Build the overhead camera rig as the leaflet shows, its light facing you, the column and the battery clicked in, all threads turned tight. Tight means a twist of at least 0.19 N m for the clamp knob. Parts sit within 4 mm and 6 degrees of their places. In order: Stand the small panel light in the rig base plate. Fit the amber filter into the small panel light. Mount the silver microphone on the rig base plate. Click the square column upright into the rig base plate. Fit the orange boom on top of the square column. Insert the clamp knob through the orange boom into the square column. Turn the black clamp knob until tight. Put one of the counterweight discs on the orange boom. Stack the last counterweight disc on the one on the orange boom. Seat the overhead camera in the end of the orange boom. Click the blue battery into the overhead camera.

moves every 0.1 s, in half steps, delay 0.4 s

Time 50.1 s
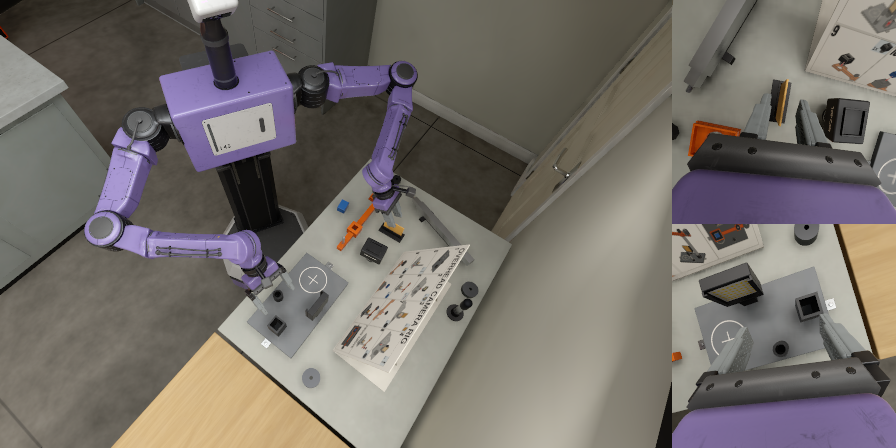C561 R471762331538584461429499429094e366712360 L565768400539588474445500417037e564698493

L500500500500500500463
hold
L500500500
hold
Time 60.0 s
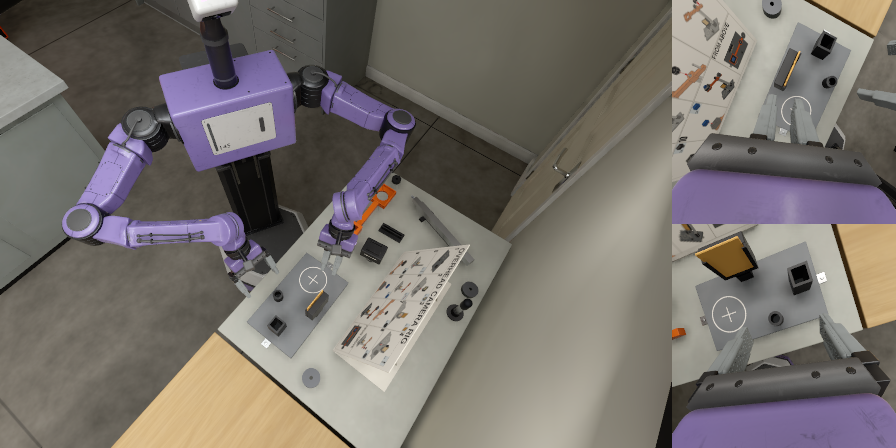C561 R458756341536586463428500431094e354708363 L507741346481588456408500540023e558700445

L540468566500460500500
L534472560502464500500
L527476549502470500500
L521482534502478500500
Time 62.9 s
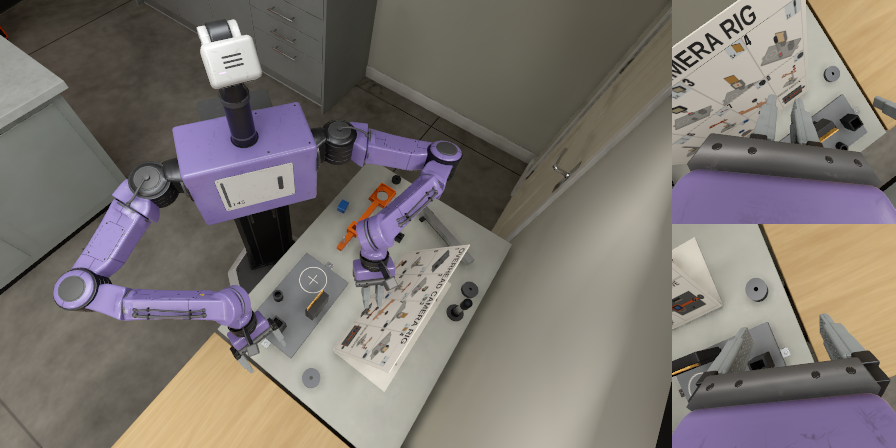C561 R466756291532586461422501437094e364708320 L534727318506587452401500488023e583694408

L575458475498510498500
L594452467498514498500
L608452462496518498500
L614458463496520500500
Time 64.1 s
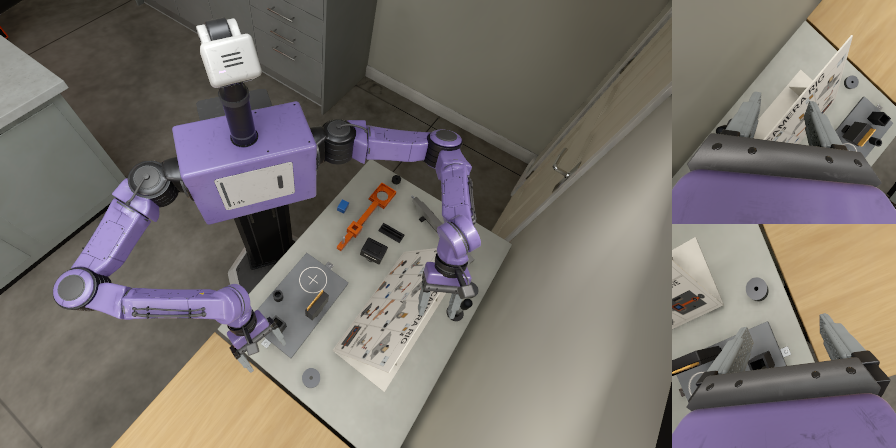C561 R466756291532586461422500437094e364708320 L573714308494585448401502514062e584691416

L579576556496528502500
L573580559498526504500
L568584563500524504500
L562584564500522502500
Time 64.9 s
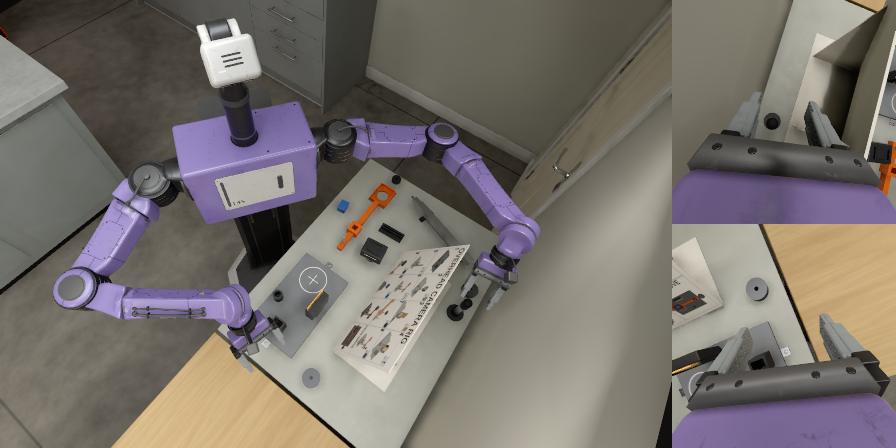C561 R466756291532586461422501437094e364708320 L607737323470581449414500550062e585695426

L509514511500504500500
hold
hold
L498500500
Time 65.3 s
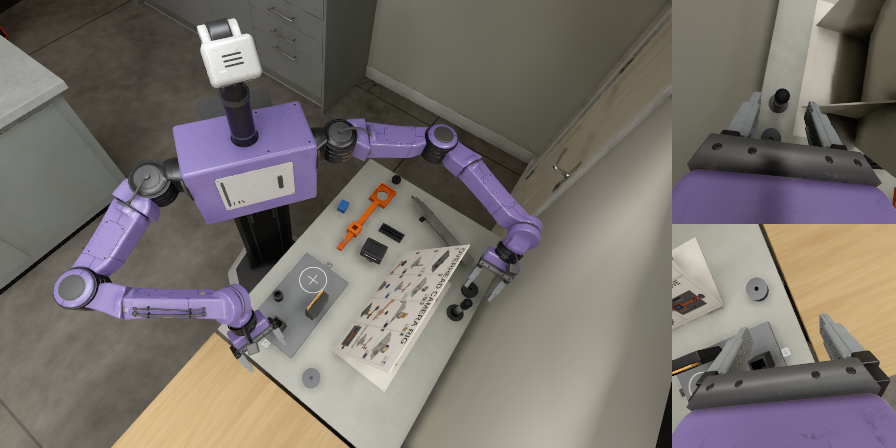C561 R466756291532586461422500437094e364708320 L616749333464580452419499559062e585697426

hold
hold
hold
L493514491e499514494
L486530481e499518488
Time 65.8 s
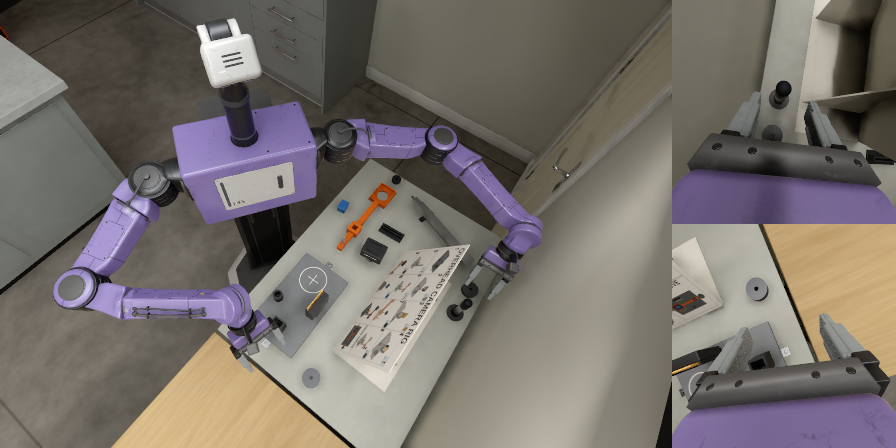C561 R466756291532586461422500437094e364708320 L617751334463580452420499560062e585698426

L479546472
L477550468
L477550468
L479546472
L484534478
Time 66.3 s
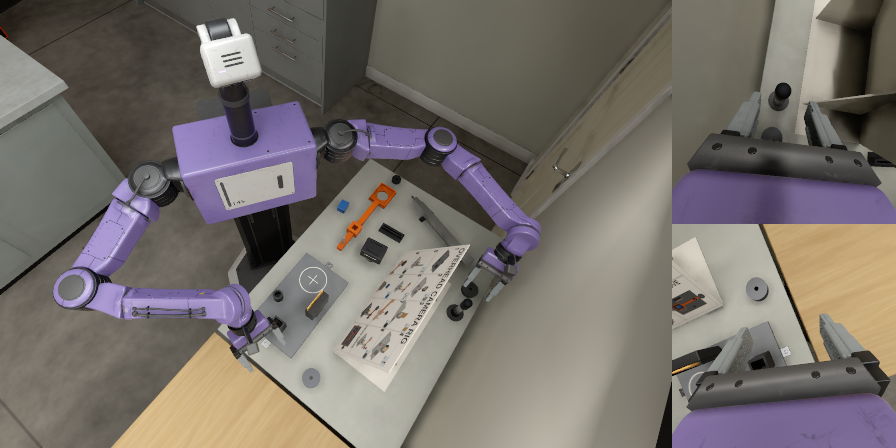C561 R466756291532586461422500437094e364708320 L615754333463580453420499560062e584700425

L489522485
L495510493
hold
hold
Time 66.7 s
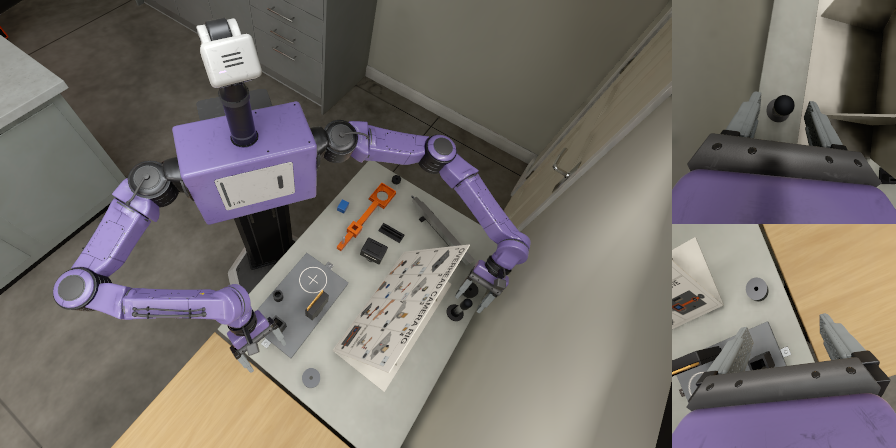C561 R466756291532586461422500437094e364708320 L611763327463580453420499560062e584703420

L500500500500500500460
L500500500500500500460
L500500500500500500460
L500500500500500500473
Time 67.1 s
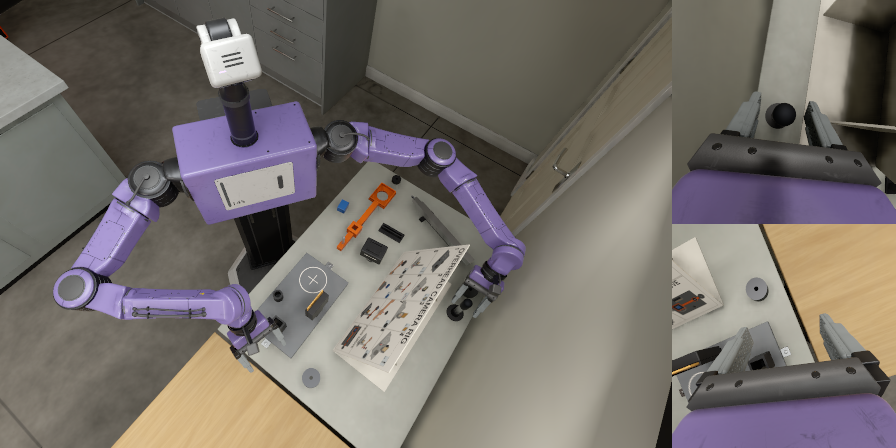C561 R466756291532586461422500437094e364708320 L610766325463580453420499560062e584704419

hold
hold
L500474500
L498444500
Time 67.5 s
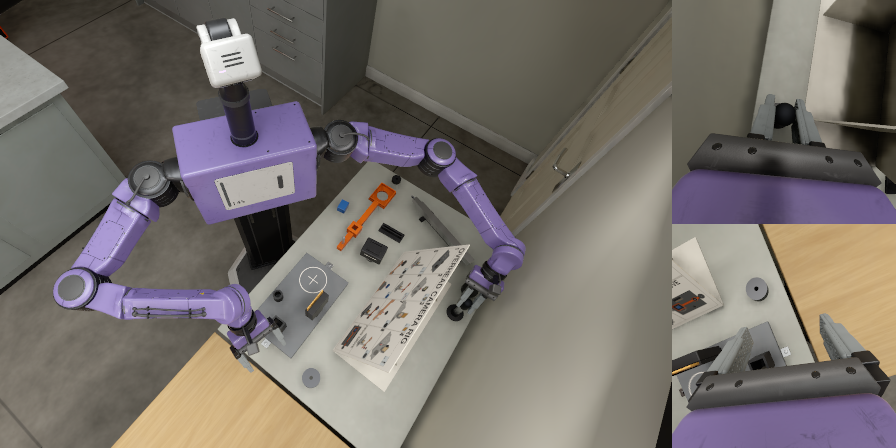C561 R466756291532586461422500437094e364708320 L610766325463580452420499560027e584704419

L496408500500498498500
L488386499498496496500
L478376498497494490500
L468376497497492486500
L460380496498490484500
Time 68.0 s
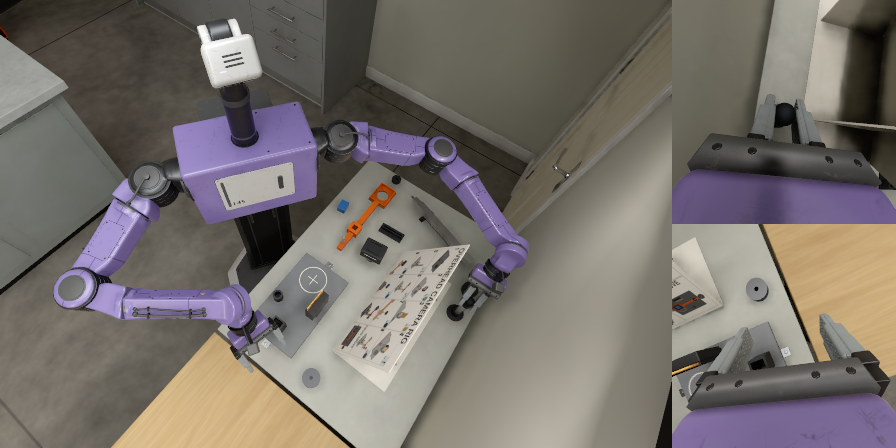C561 R466756291532586461422500437094e364708320 L610760325464580453420499560026e584702420

L458382496498488484500
L454382496496488484500
L452382495496488482500
L444388495496490482500
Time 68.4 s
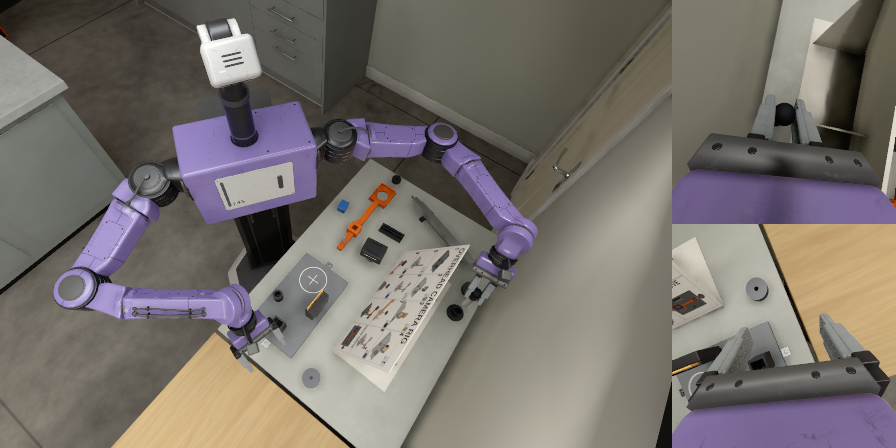C561 R466756291532586461422500437094e364708320 L606737325472582450418506556026e585696426

L434394494496494484500
L416408492497498486500
L403422489499502488500
L391440488499506488500e501490464
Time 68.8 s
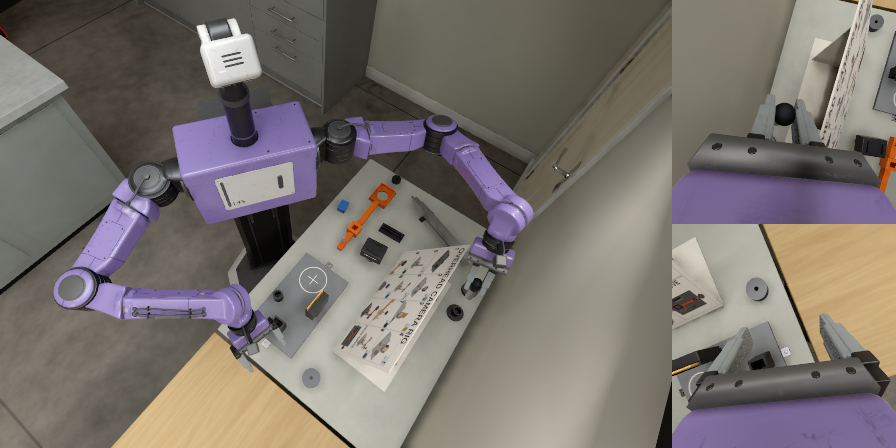C561 R466756291532586461422500437094e364708320 L597715324486583446415517549026e584692431

L383456487499508490500e502496462
L377474488499512494500e500496460
L373488488500514496500
L370500490502518498500
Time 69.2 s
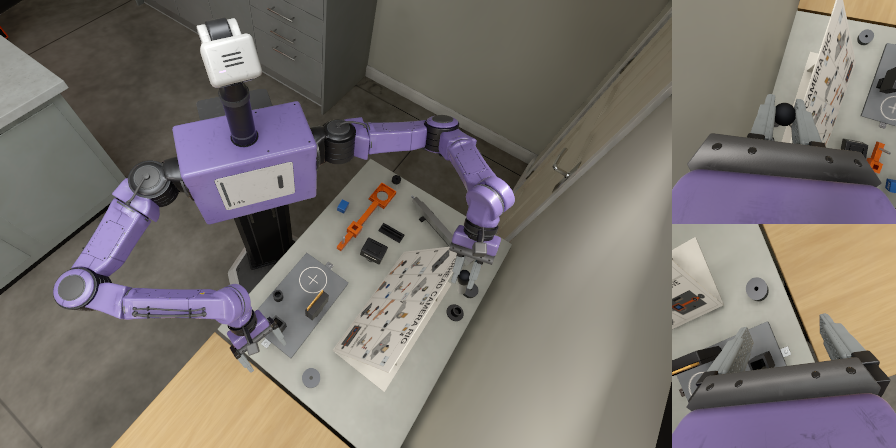C561 R466756291532586461422500437094e364708320 L584700322494583445416525548026e584690429

L370508490502520500500
L370516492502520500500
L370524494502518502500
L372530498504518502500
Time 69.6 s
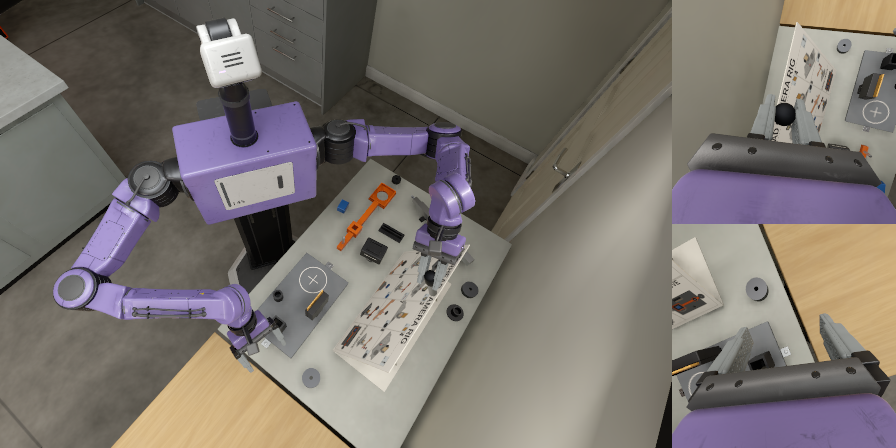C561 R466756291532586461422500437094e364708320 L559694319494583445421530554026e584688421

L375536502504518504500
L377544508503516506500e485514442
L380550513503514508500
L384556519505512511500
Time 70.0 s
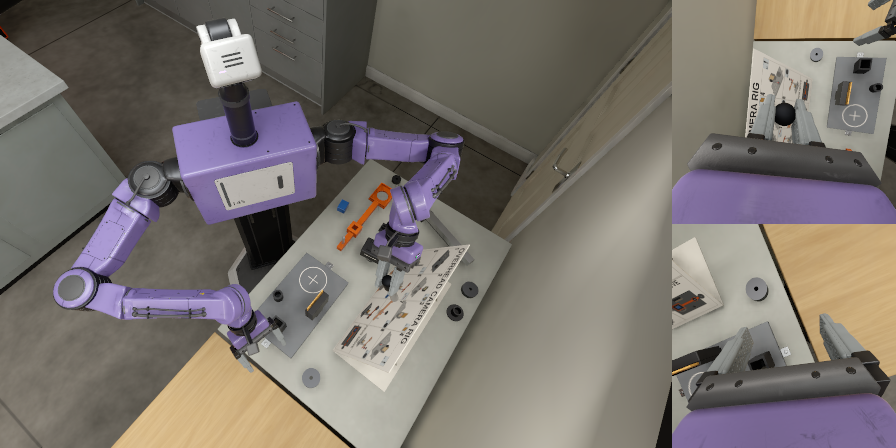C561 R466756291532586461422500437094e364708320 L535698318488584448428529563026e583687411

L389562524505512511500
L395570530505510513500
L400576535505508513500
L406582541507506515500
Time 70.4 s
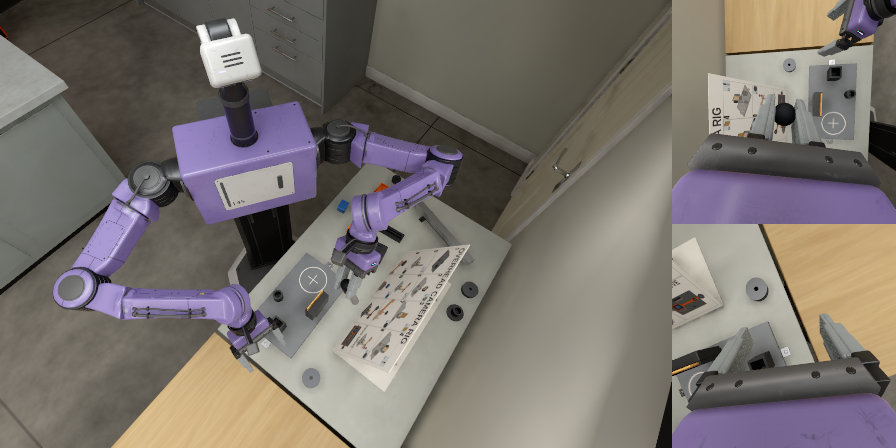C561 R466756291532586461422500437094e364708320 L514705318481585451433525570026e581688400

L411586544506506517500e481554472
L415588546508504517500e480560474
L417588546508504517500e478562476
L417588546509504515500e472562473
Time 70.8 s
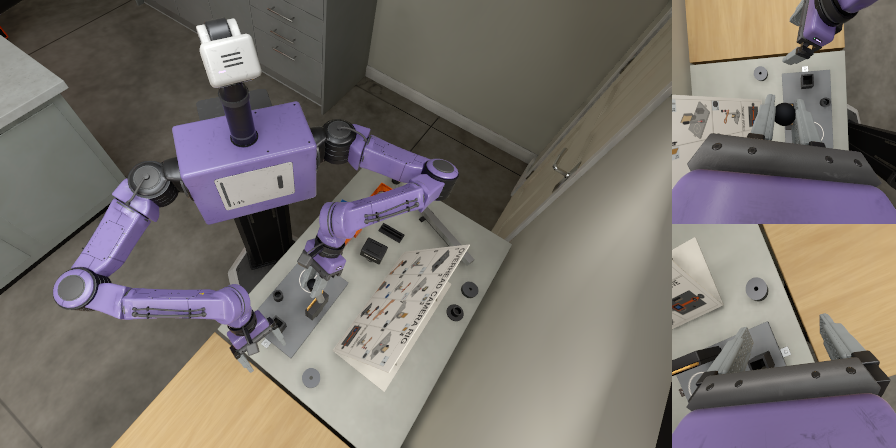C561 R466756291532586461422500437094e364708320 L492719324471585456437518575026e578693392

L424588543507504515500
L441586532505502511500
L464578521503502508500
L485560511
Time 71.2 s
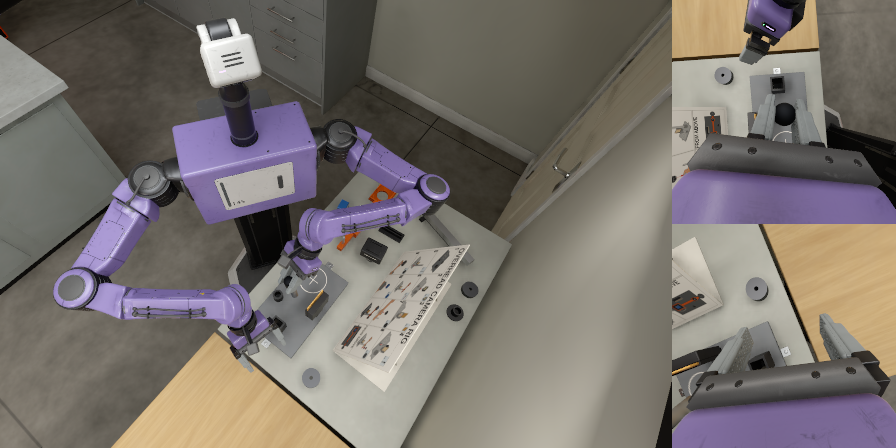C561 R466756291532586461422500437094e364708320 L476736332461583461437507578026e574704387

L495542506
L500522502
hold
hold
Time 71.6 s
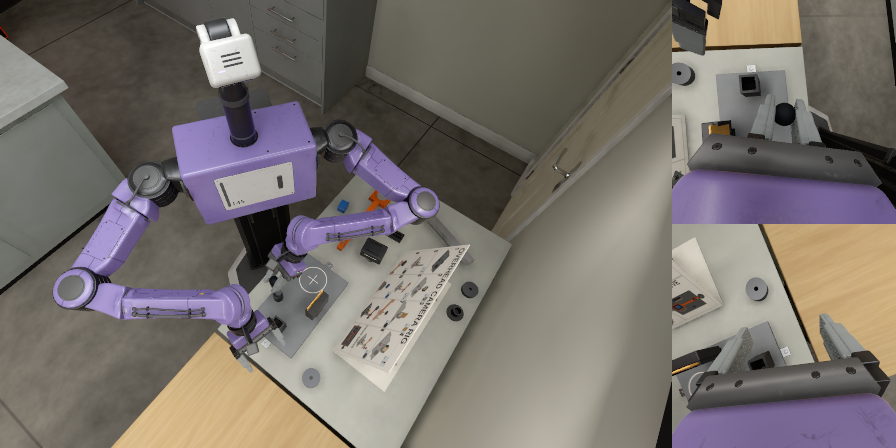C561 R465756291532586461422500437094e364708320 L465751338454581464439500579026e570714384

hold
hold
hold
hold
hold
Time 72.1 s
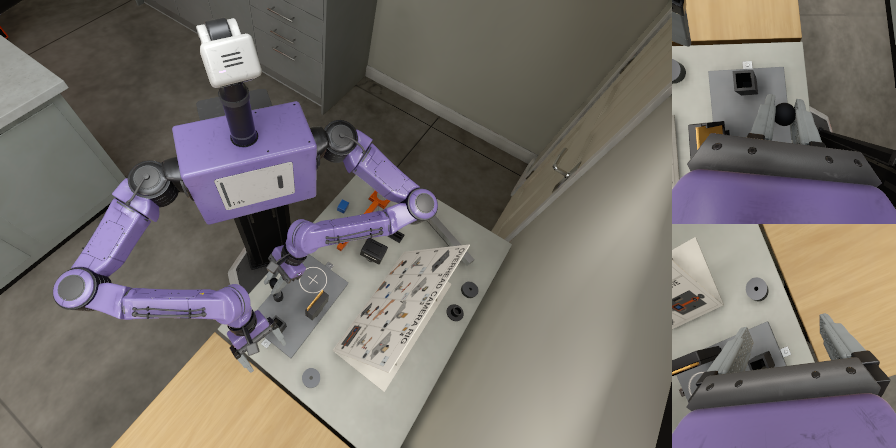C561 R466756291532586461422500437094e364708320 L465755338454581464439500579026e569717385

L500498500500500502500
L502500500
L502506500
L502510500
L500512500
L500512500
L500512500
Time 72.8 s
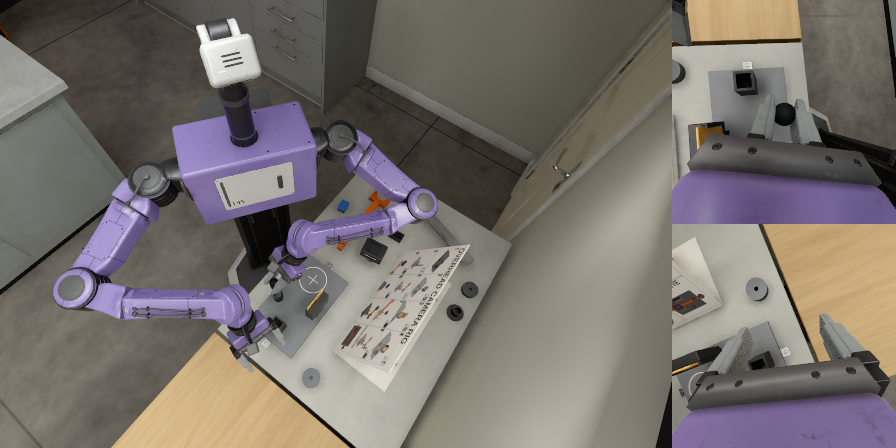C561 R466756291532586461422500437094e364708320 L465755338453581464439500579026e570717386

L502514500
L502512500
L502512500
L502510500
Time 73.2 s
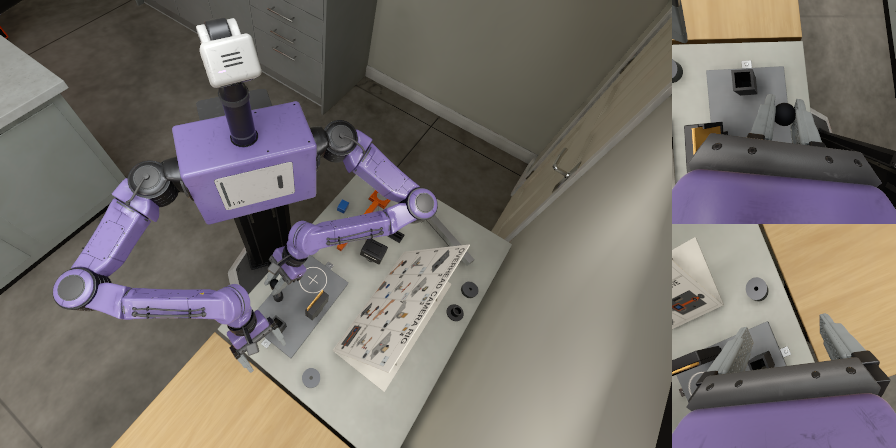C561 R465756291532586461422501437094e364708320 L465758338453581464439499579026e570718386

L500510500500500500500
L500512500
L500512500
L500512500
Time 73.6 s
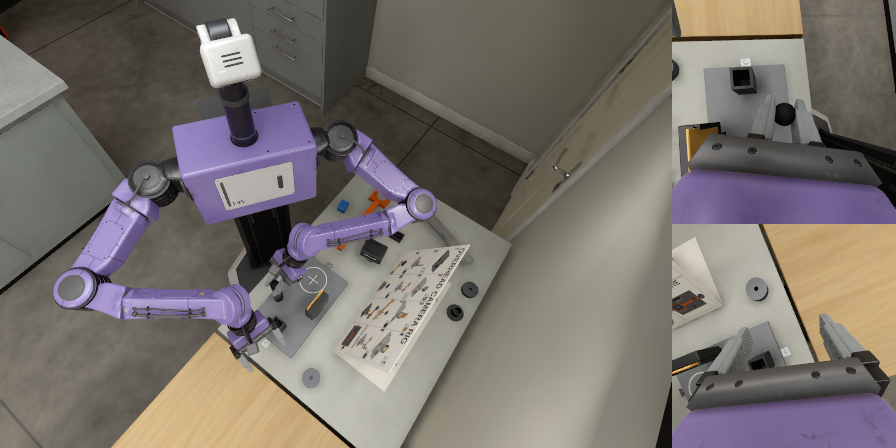C561 R466756291532586461422500437094e364708320 L465760338453580464439499579026e570719387

L500510502
L500510502
L502508500
hold
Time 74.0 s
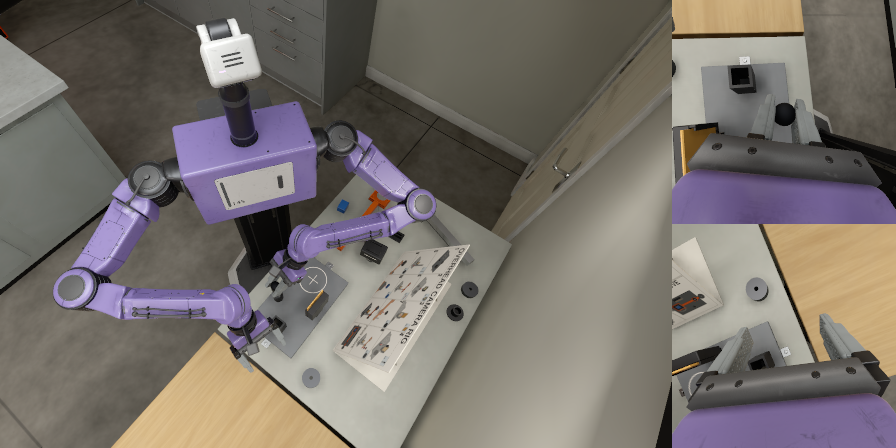C561 R466756291532586461422500437094e364708320 L465762338453580464439499579026e570720387

L500502500
hold
hold
hold
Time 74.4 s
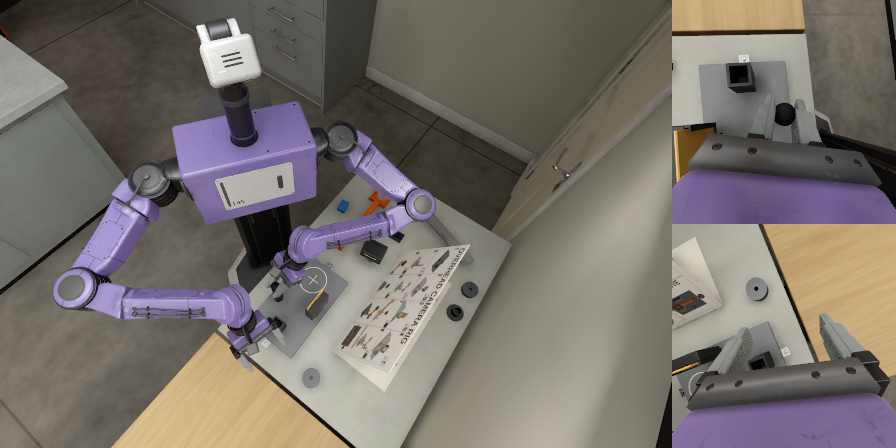C561 R466756291532586461422500437094e364708320 L465764338453580464439499579026e570721388

L500500500
L500498500500500500522
hold
hold
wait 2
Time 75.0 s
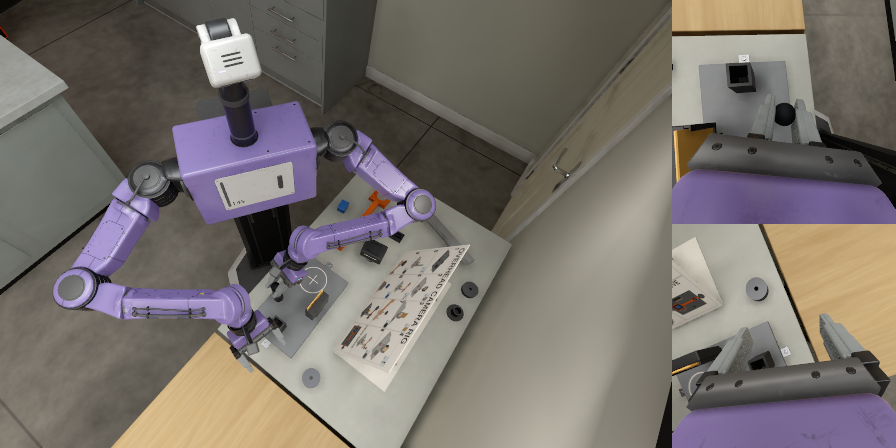C561 R466756291532586461422500437094e364708320 L465764338453580464439499579026e570721388

hold
R484494494500504500500 L504476504
R467490489500506500500 L509448507
R445484483500510500500 L517414508
R433480482500512502500 L522394504500500502500
R435480482500512502500 L527384489499502508500e525454516
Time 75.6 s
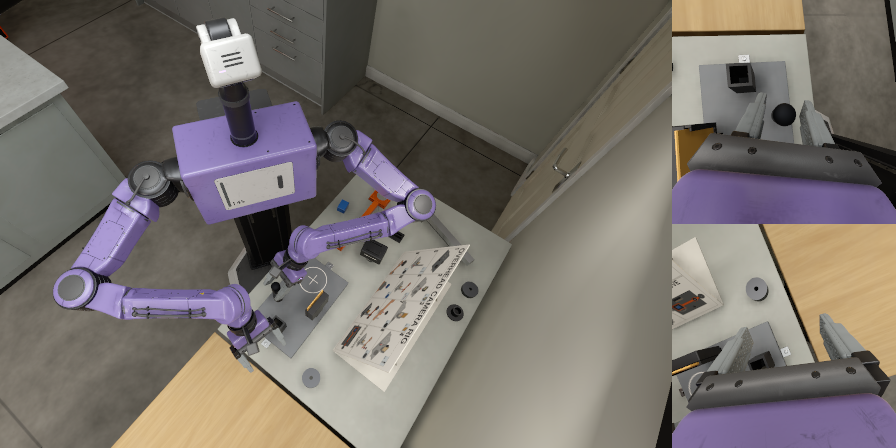C561 R466756291532586461422500437094e364708320 L465764338453580464439499579048e570721388

R447484483500510502500 L533384473499502514500e524462524
R463490486502508500500 L538386461498502516500e524468526
R477494492 L546388460498502518500e521468530
L563398472496496516500e525470549
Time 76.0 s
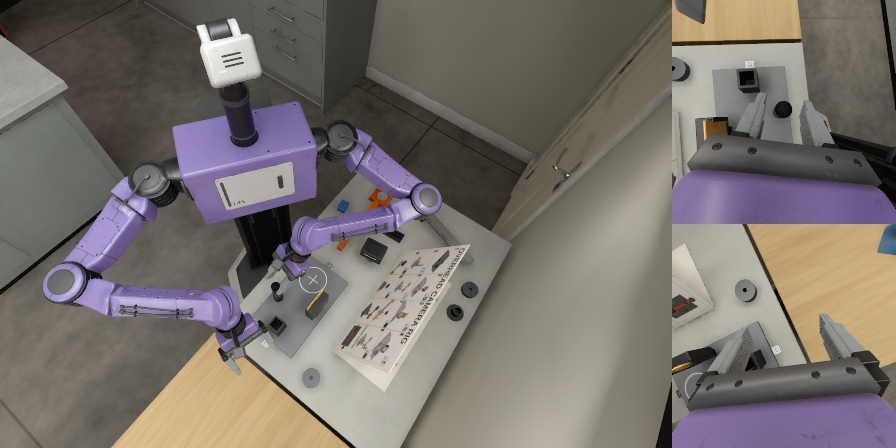C561 R457754288530586459419500441094e358705323 L468750339452580464439499579048e573713388

L582410488497490514500
L600428506497482510500
R500498502 L611442519499478506500
L616456527500476504500
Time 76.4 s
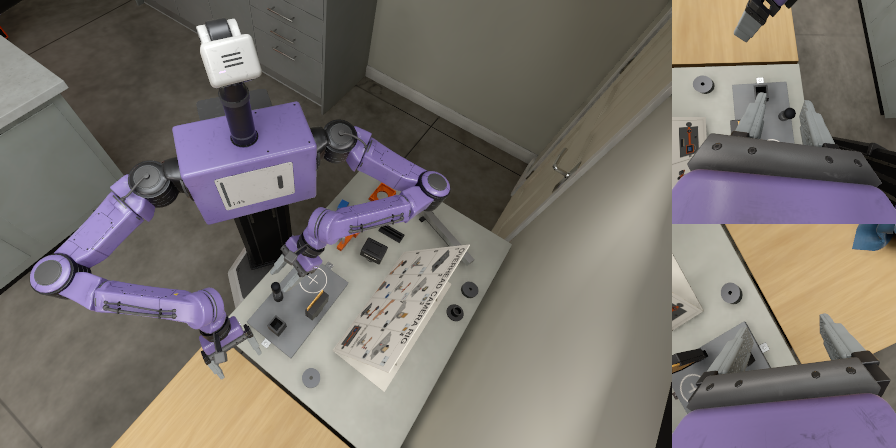C561 R449751286527587458416500446094e352703327 L474731334446576463440495580048e577707393

L617462533500474502500e514448648
L617468537500472502500e497450656
L619472539500470500500e481452653
L621478542500470500500e466466645
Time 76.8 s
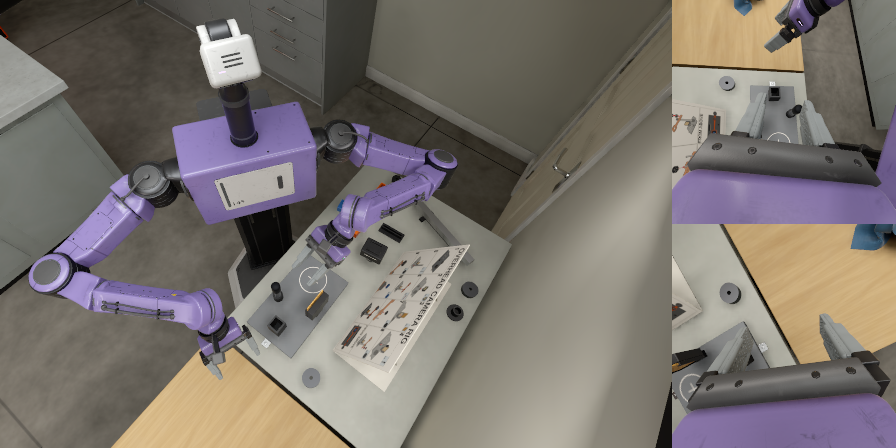C561 R449751285527587458416500446094e352703327 L492714333444570457433492574048e583701410

L620480544500470498500
L620482546500470500500
L622484546502468498500
L622486548502468498500
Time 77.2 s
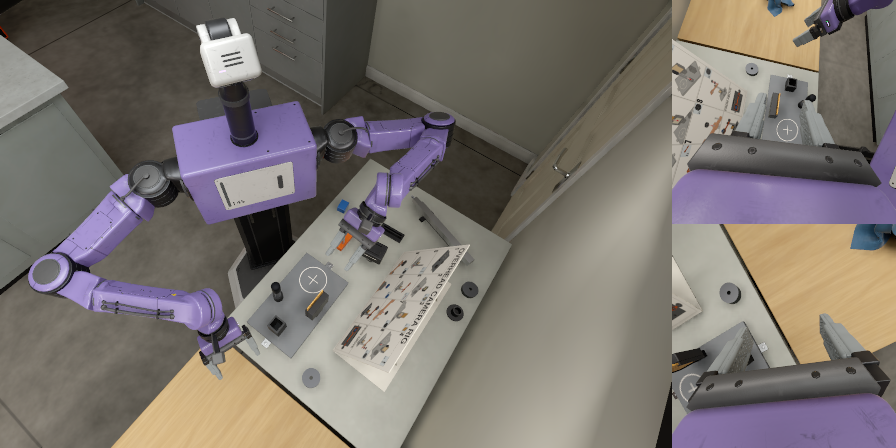C561 R448751286527587458416500446094e351703327 L514708340451569447421491561048e583692438

L622488548502468498500e440492583
L624492550502468498500
L624494550502466496500
L624498552502466496500e451496546
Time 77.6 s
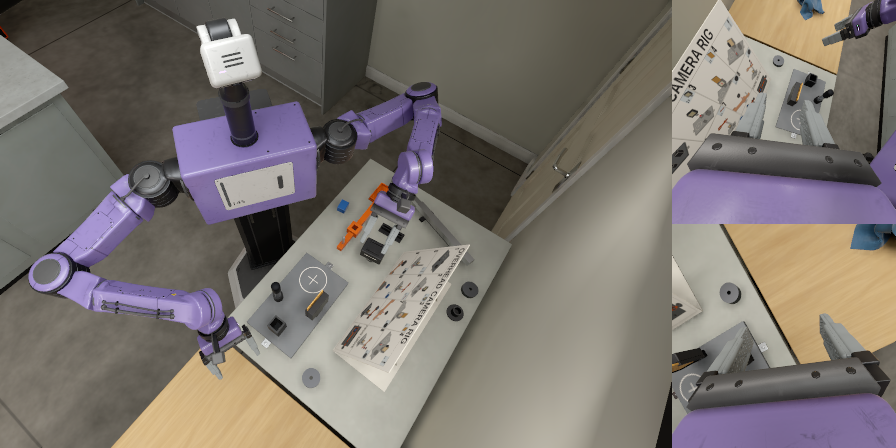C561 R449751286527587458416500446094e351703327 L536704349462569438411491545048e573688462

L624502552502466496500e456494538
L624508552504464498500e461486530
L624516550504464496500e470488521
L622526548504462496500e474490518
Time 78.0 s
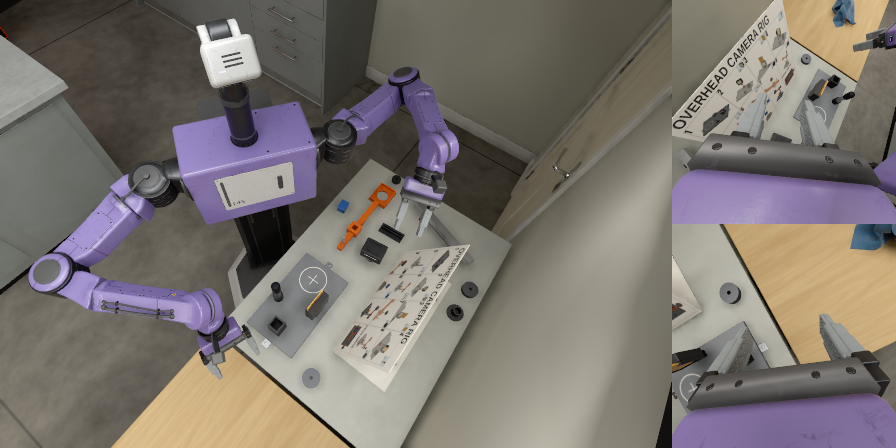C561 R448751286527587458416500446094e351703327 L558702358477570433404492525048e563687475

L620536548506462497500e481488512
L616550545508460499500e489488505
L611564541508462497500e494488503
L597584533508462497500e500492498
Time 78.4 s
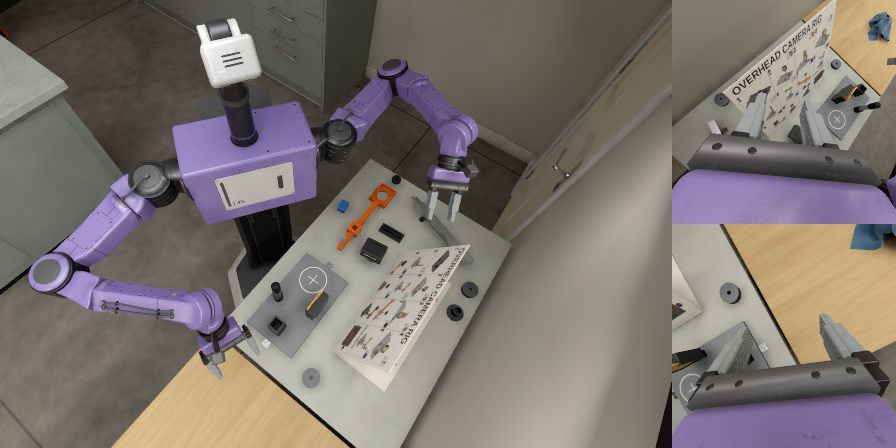C561 R449751286527587458416500446094e351703327 L578702367491571430400493506048e555686481

L582600528510464499500e507490493
L563612518512466499500e513490489
L545620508512470499500e522492482
L526626500512474499500e529492475
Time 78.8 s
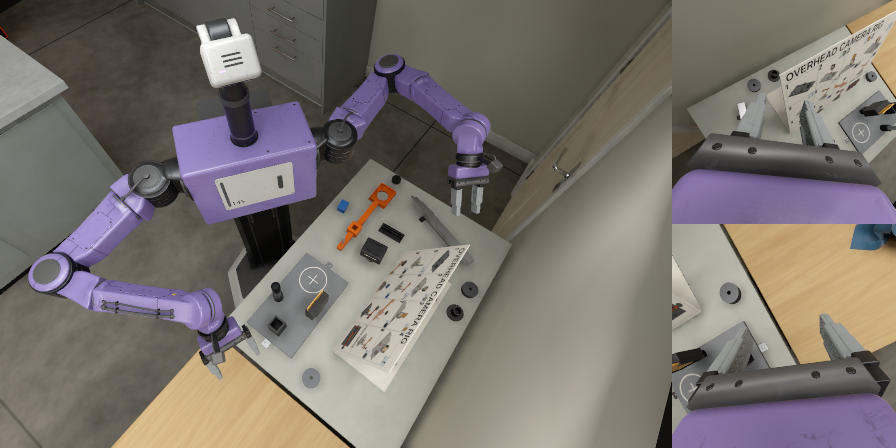C561 R448751286527587458416500446094e351703327 L600709375508574433402494482048e552684483

L511624495512478501500e533496471
L499612490510484501500e533496471
L493592489508488501500
R500500500 L493566491506492501500
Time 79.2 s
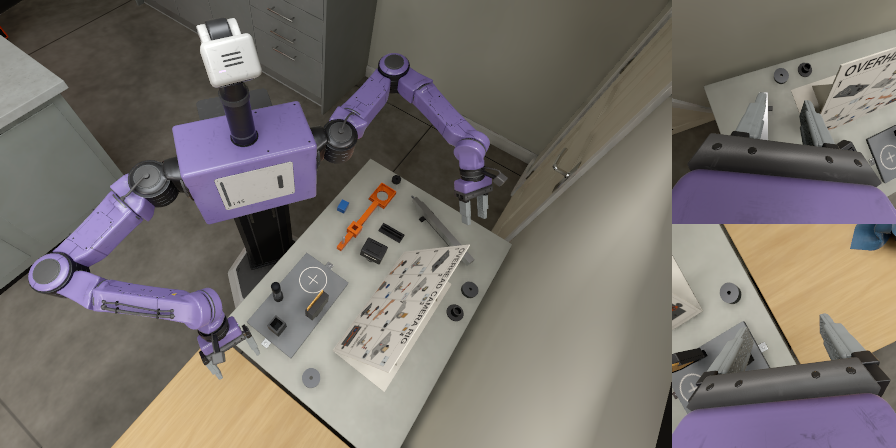C561 R449751286527587458416500446094e351703327 L615730380524578442409497459048e554683481

L492542495504494500500
L496522498
hold
hold
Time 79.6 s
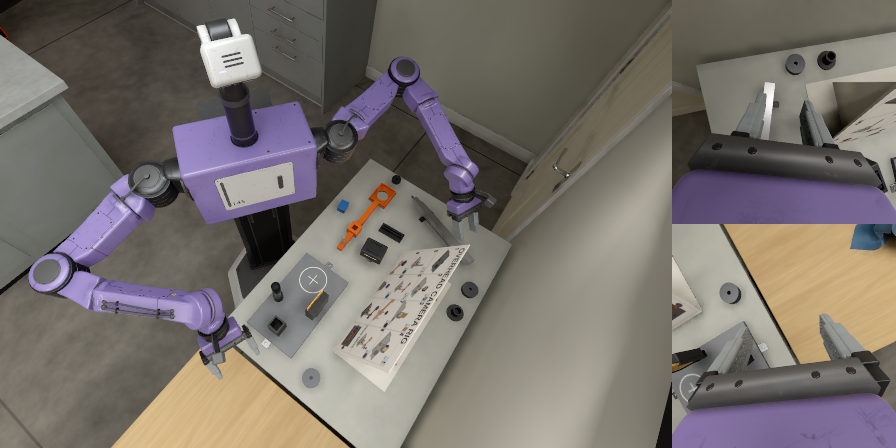C561 R449751285527587458416500446094e351703327 L616751379529582450414499448048e560682476

hold
B499500500
B490500500
B476500501
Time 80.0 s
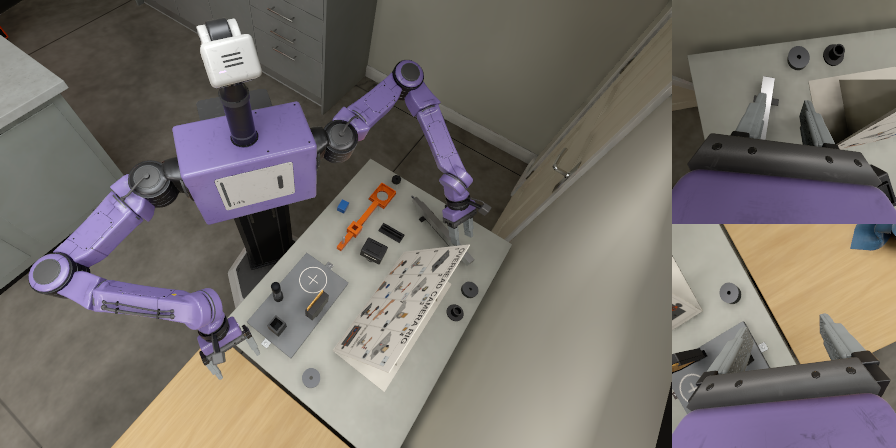C561 R449751285527587458416500446094e352703327 L616757378530583452416500446048e562683474

B461500502
B452500503
B450500503
B456500503
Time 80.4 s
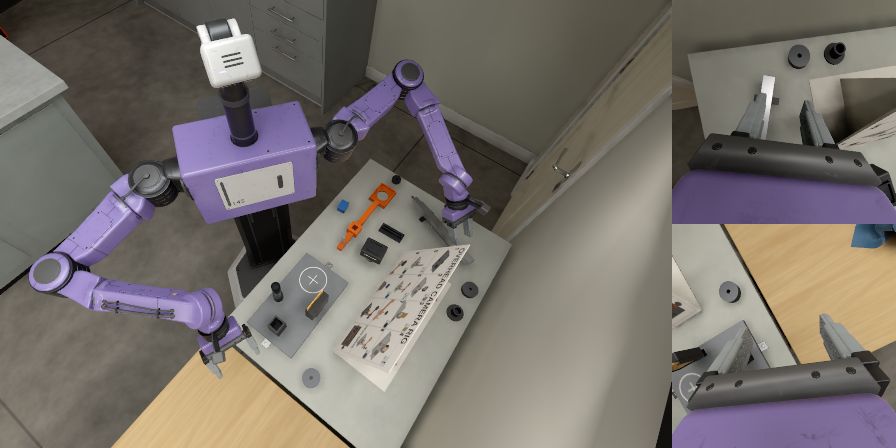C561 R448752287527587459416500446094e351703328 L615757380530583453416500446048e562683476

B470500503
B487500501
hold
hold
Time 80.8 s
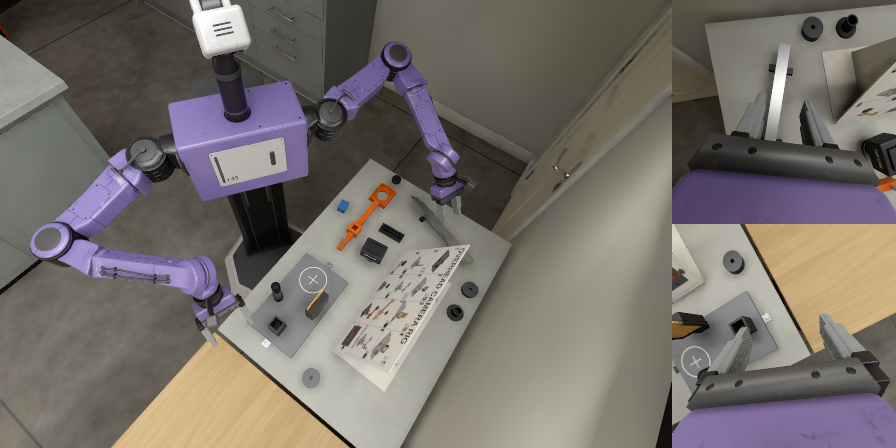C561 R443750305528587458416500445094e346703346 L609757399531582452416500446048e556683494

hold
hold
L497498506500500500500
hold
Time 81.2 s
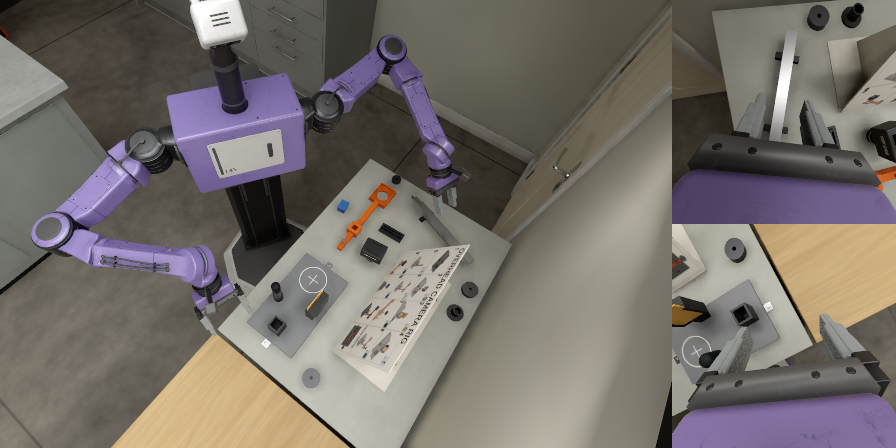C561 R441751312528587459417500445094e344703353 L607757406531583453416500445048e553683502

hold
hold
hold
hold
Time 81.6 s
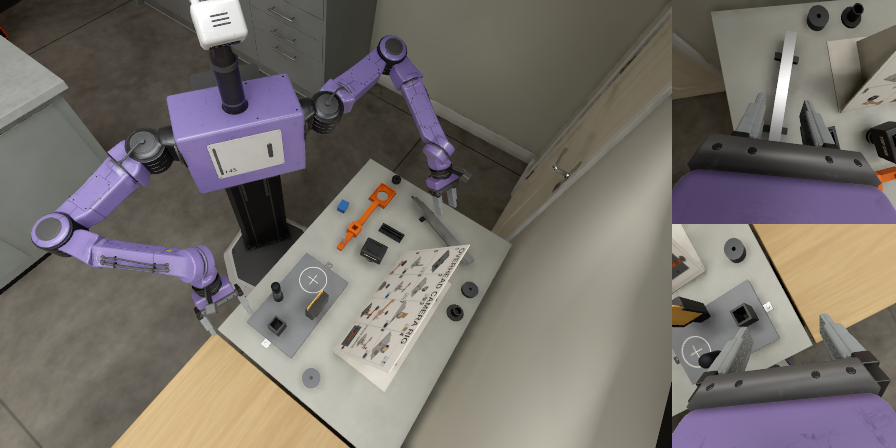C561 R441751312528587458416500445094e344703353 L607757407531583453416500445048e553683502

L497520506492500495512
L497542508487500491500
L495558510481500488500
L493558511479500488500
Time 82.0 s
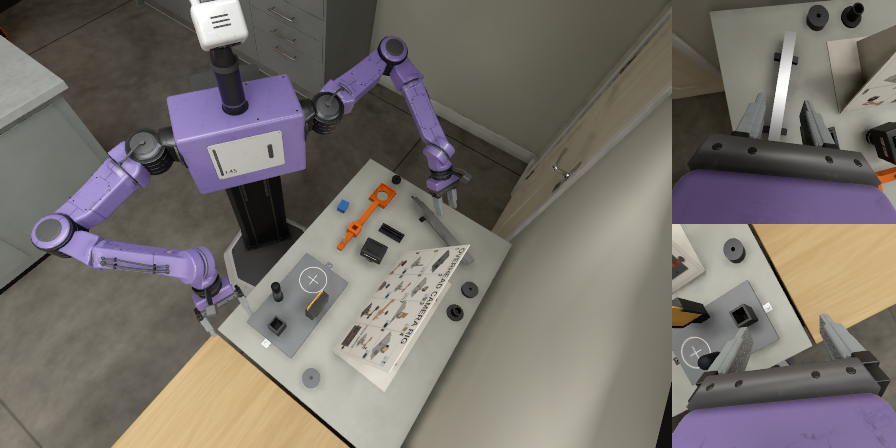C561 R441751312528587459416500445094e344703353 L607757406531583453416500446048e553683502

L493548509483500490500
L493534507487500493500
hold
hold
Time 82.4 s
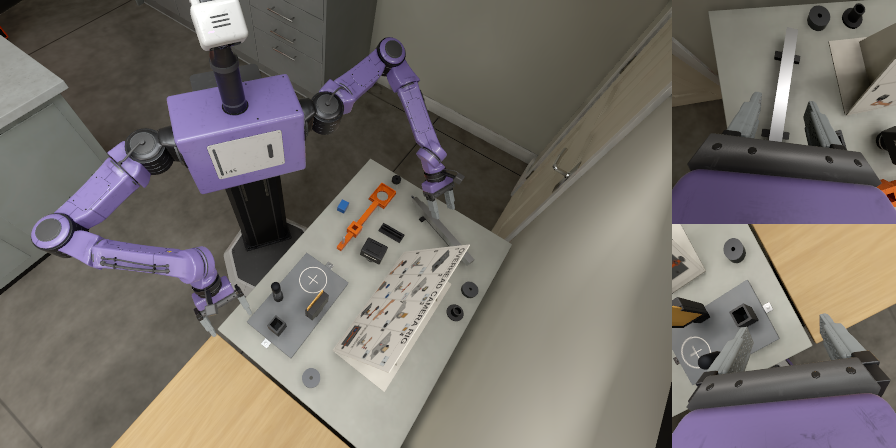C561 R441751312528587459416500445094e344703353 L607765407535577446416500445060e552685503

L500502500
hold
L500500500
hold
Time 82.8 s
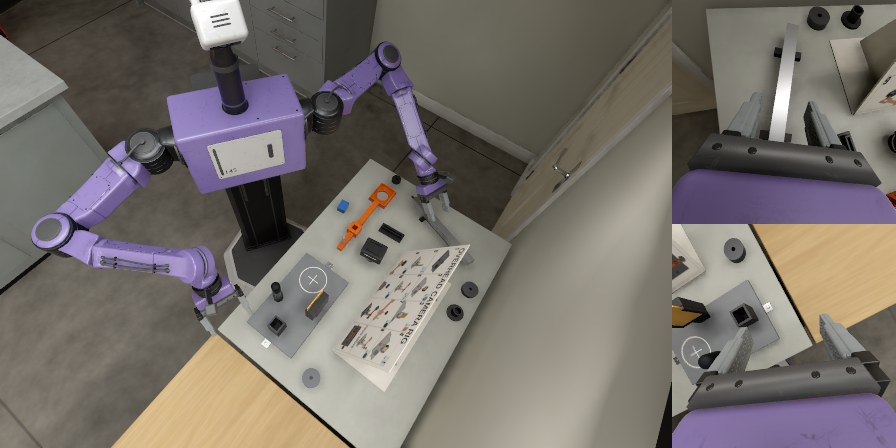C561 R441751312528587459416500445094e344703353 L606770408539571440416500446060e550691506

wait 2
L504500496
L507500493
L507500493
hold
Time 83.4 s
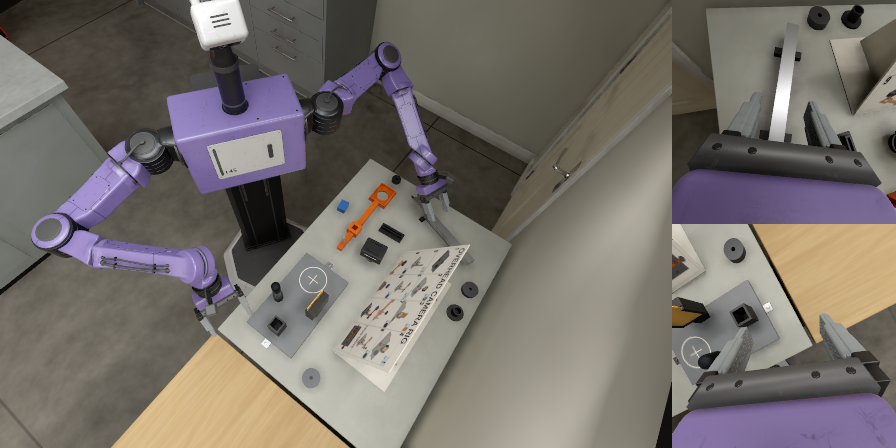C561 R441751312528587459416500445094e344703353 L606770408538571441416500445060e550691506

hold
hold
hold
hold
